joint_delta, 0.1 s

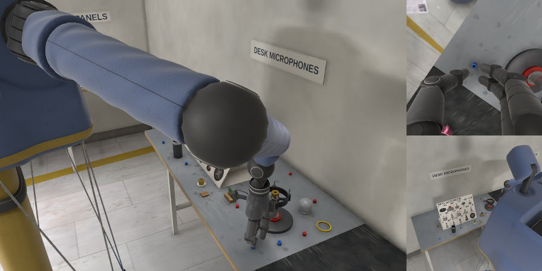R joints 64 80 -97 113 -62 -16 92, 496 -565 52, 0 0 -100, 89 46 0, 20, tips 0 -22 177, 15 20 178, -15 20 178. Torso joints 873. Base. Camera -54 -1106 797, 49 74 -45, 82 -57 -3

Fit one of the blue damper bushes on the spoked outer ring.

R498499499498503499499500t500500500i500501500m500500500 B500500500
